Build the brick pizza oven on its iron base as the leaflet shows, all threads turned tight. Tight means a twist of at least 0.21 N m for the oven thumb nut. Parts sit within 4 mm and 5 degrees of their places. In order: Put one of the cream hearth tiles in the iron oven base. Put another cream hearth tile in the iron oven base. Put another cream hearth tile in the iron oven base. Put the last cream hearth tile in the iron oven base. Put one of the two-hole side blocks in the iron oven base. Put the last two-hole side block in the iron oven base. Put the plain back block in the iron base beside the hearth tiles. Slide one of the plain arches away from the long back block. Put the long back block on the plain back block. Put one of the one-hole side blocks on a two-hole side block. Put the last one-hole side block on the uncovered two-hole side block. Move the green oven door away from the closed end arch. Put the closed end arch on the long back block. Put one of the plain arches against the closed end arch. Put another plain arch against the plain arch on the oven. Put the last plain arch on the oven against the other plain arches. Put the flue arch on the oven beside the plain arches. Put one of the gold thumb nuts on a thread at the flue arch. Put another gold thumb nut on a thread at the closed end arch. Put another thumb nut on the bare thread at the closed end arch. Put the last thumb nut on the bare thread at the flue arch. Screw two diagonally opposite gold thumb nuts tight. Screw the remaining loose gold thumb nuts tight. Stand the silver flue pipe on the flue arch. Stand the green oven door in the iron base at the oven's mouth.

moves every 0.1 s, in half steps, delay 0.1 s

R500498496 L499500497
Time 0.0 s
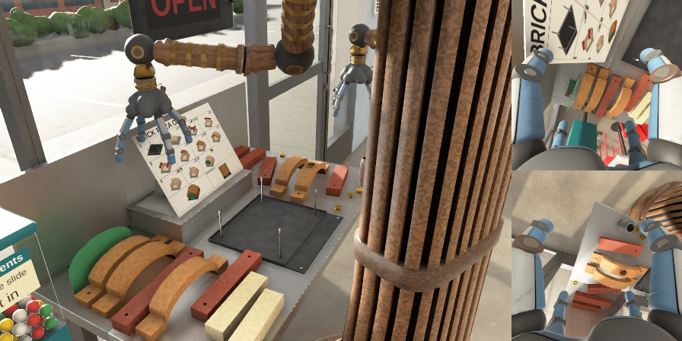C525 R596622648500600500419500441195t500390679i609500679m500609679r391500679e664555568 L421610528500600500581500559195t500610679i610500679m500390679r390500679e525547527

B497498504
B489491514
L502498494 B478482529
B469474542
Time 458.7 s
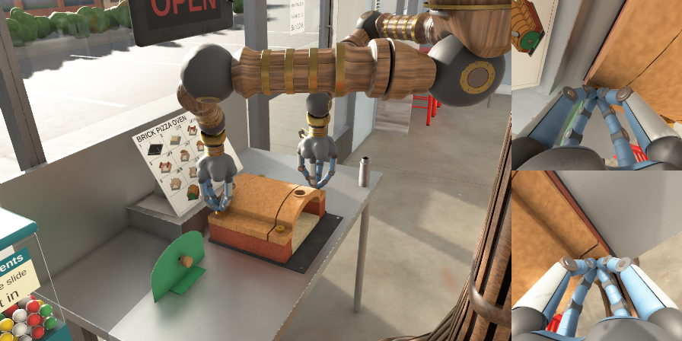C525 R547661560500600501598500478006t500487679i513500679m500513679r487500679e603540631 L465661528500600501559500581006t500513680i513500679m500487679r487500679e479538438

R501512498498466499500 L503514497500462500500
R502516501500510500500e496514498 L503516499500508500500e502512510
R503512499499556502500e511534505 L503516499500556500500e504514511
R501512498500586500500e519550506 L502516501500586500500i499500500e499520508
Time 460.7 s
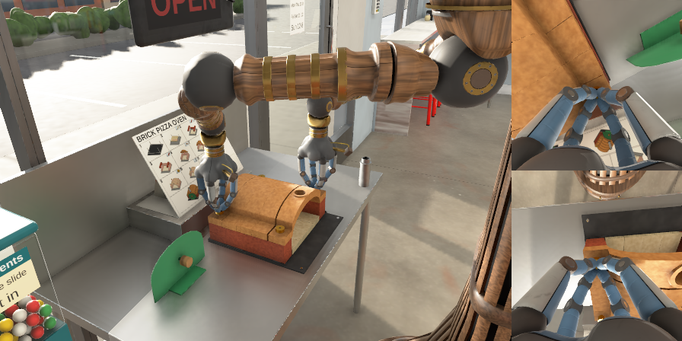C525 R547662560499600500400499491006t500487679i512500679m500513679r488500679e625583629 L464662528500600500469500405005t500513680i512500679m500488679r487501679e479542437

R502512501501596498500r501499500 L503516497500598500500i500499501m501500501e501516503
R503514499501596498500 L503516497500598500500r501497501e501518503
R503514499501598498500i499502499 L503516497500596500500e501512507
R503514499500598500500 L503516497499596502500m502500500e501512507
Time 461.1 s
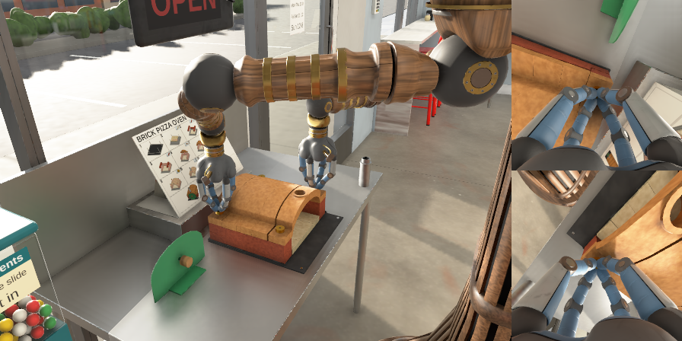C525 R547662560500600500420500560006t500487679i512500679m500513679r488501679e629596623 L465662528500600500414500449005t500513680i512500679m500488679r488501679e479543437

R503514499500596500500m500498499 L503516497499596502500r501497500e501518503
R503512499501596498500i499501500 L503518497500596500500m501500500e501518503
R503512499501596498500 L503518497500598500500e501514503
R503512499500598500500r500499500 L503518497500598500500m500501500e501512507
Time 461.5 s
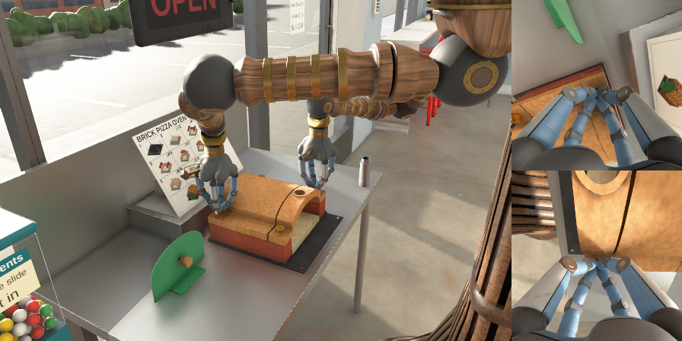C525 R547662560500600500479500598006t500487679i513500679m501512679r488500679e634610613 L464662528500600500402500519006t500513680i512500679m500487679r488500679e479543437

R503512499500598500500 L503518497500596500500r500498500e501514507
R501512498500596500500 L503518497500596500500i499500500e501518503
R501512498500596500500m499499500 L503518497500598500500r500498499e501520503
R501512498501576498500r500499500 L502518496500576500500m500501499e501516503
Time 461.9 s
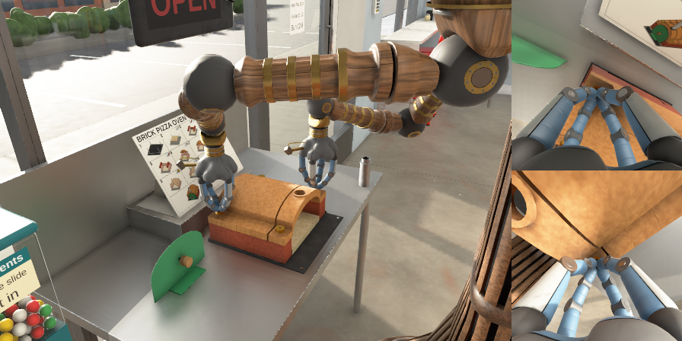C525 R547662560499600500549500587006t500486679i512500679m500512679r488500679e637624600 L465662528500600500439500579006t500513680i512500679m500488679r488500679e479543437

R501512498501538498500 L503516499500536500500
Rm499499500 L503516499r500499500
Li500501500r501500500
Rr500499500 Lm501501500
L503510499i501501500
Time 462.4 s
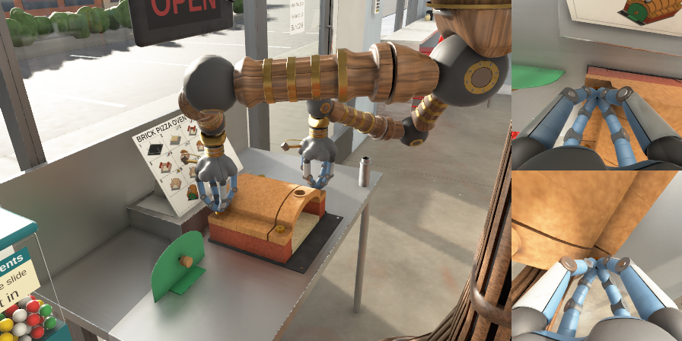C525 R547662560500600501569500572006t500486679i512500679m500512679r488500679e638629593 L464662528500600500460500592006t500513679i512500679m499487679r487500679e479543437

L503500499m501501500
R501508498t500502499m498499500 L503494499500482500500
R503500499e497492512 L503494499500444500500e499498502
R503494497497486501500i500501500e496478531 L503496499502418501500i499500500
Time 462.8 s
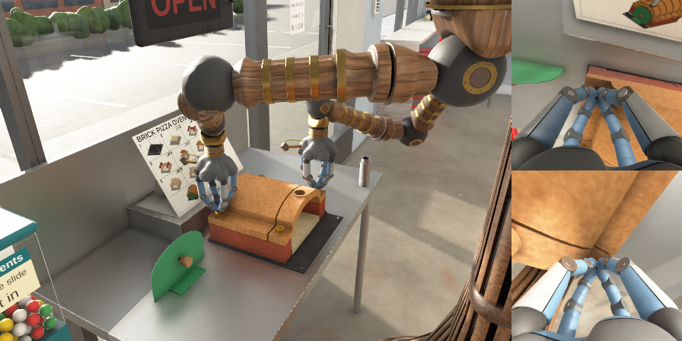C525 R547662560500600501569499572006t500487679i512500679m500512679r487500679e638629593 L465662528500600500449500586006t500513679i513500679m500487679r487500679e479543436

R503494499499448502500t500501500m500499500 L503498499502410501500
R503496499500416500500i500500499r501500500e488442564 L503498497500408500500e501502507
R503498499500404500500m501500500 L503498497500408500500
R502498501498402499500m501500499e486434564 L502498501500410500500e501502509
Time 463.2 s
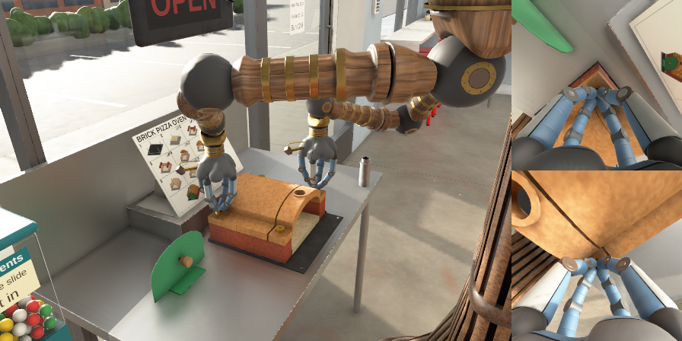C525 R547662560500600501521499598006t500487680i513500679m500513680r487500679e635618607 L465661528500600500403500525006t500513679i513500679m500487679r487500679e478542436

R503498499498402499500i499500500 L503500499500410500500
R503498499498402499500e482434553 L501500498500408500500e501502509
R500500500498402499500 L501500498500408500500
R500498500498402499500e479434543 L502498501500410500500e501502509
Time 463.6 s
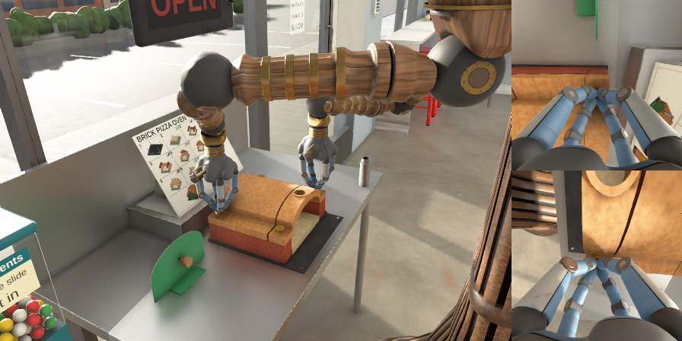C525 R547661560500600501456500590007t500487680i513500679m500513679r487500679e633607616 L465662528500600500406500465006t500513679i513500679m500487679r487500679e479542436

R501498498497402501500 L503500499500410500500
R503498499499402502500e479436534 L501498498500408500500e501502507
R503500499500402500500 L502500496500408500500
R501500498500402500500 L503498499500408500500e501502507
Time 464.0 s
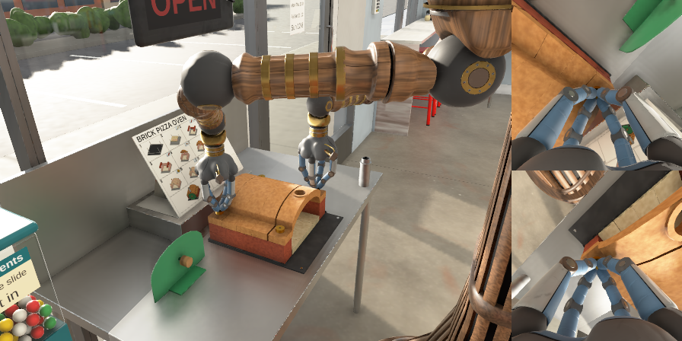C525 R547661560500600501406500535007t500487680i513500679m500513679r487500679e628592625 L465661528500600500451500413006t500513679i513500679m500487679r487500679e479541437

R501498498498402499500 L503500499501408498500e501500507
R503498499498402499500 L501498498502410501500
R503500499500402500500 L502500496500410500500e501504509
R501498498500404500500e470442513 L501498498500408500500
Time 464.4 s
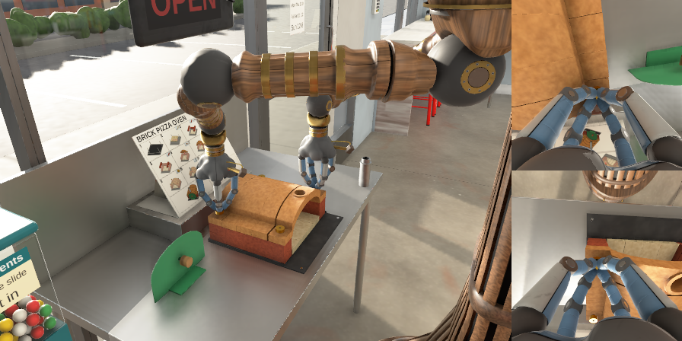C525 R547662560500600500412500452007t500487680i513500679m500513679r487500679e621576631 L465662528500600500528500404006t500513679i513500679m500487679r487500679e479540437

R501498498500404500500 L501498498500408500500
R501498498500402500500 L503498499500410500500e501502507
R503500499500402500500 L503500497500410500500
R501498498500402500500 L501498498502410501500e501500509
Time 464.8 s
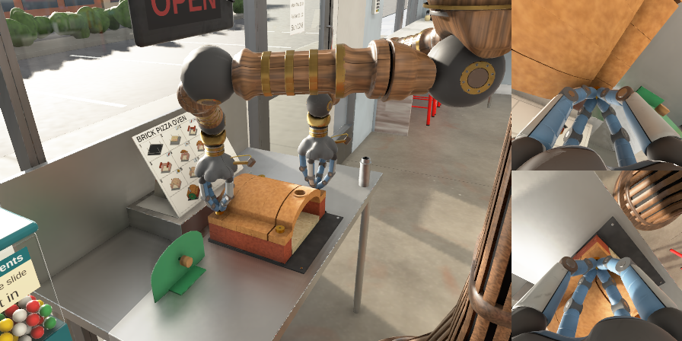C525 R547661560500600500469500405007t500487680i513500679m500513679r487500679e616563633 L465661528500600500584500445006t500513679i513500679m500487679r487500679e479539438

R501498498498402499500 L501500498502408501500
R501498498500402500500e472450499 L503498499500408500500e499502506
R503500499500402500500 L503498499501410498500e501500509
R503498499500402500500 L501498498500410500500
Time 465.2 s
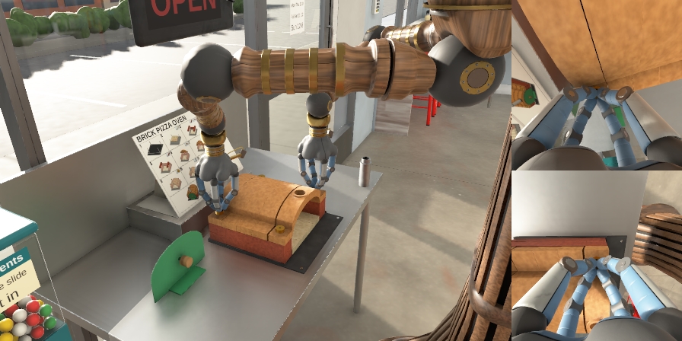C525 R547662560500600500543500410007t500487680i513500679m500513679r487500679e610552633 L465662528500600500599500512006t500513679i513500679m500487679r487500679e479538439

R501498498500402500500 L501500498500408500500e502498510
R501498498500402500500 L503498499502408501500
R503498499500402500500e472454490 L503498499500410500500
R503498499500404500500 L503500497500410500500
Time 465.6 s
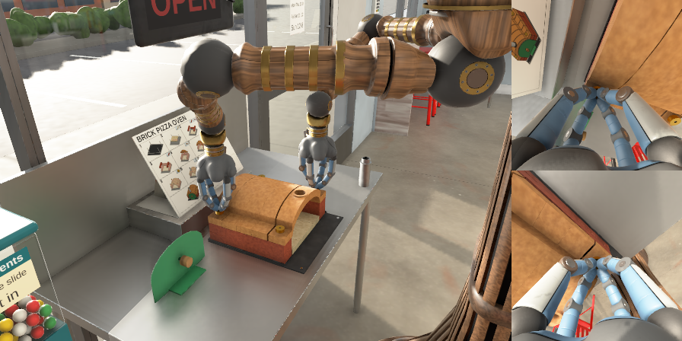C525 R547662560500600500589500455007t500487680i513500679m500513679r487500679e606545632 L465662528500600500574500568006t500513679i513500679m500487679r487500679e479536439

R501506498500432500500 L501506498500436500500e502506512
R501516498 L501516498
R502514501500524500500e497512497 L503516499500524500500e499540493
R502514501500568500500m500499500r500501500e517542507 L503516499500568500500e498550488
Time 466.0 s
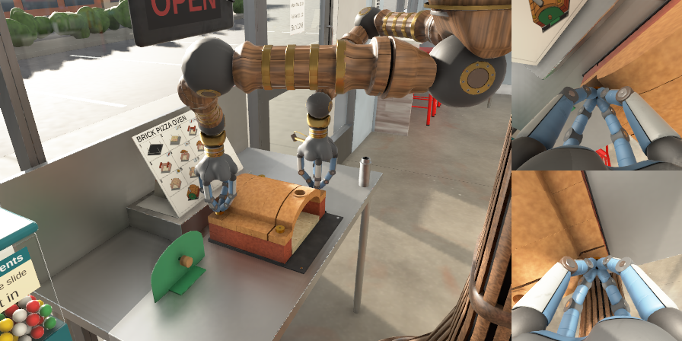C525 R547662560500600500600500491007t500487680i513500679m500513679r488500679e602539630 L465662528500600500547500588006t500513679i512500679m500487679r487500679e479536441

R500514500500590500500m499499500e528560510 L501516498500590500500e498534490
R501514503500596500500e527560507 L503516499500596500500e498524499
R501514503500598500500e524556506 L503516499500598500500e503522503
R502514501500598500500m499499500e524558504 L503516499500598500500e504518502
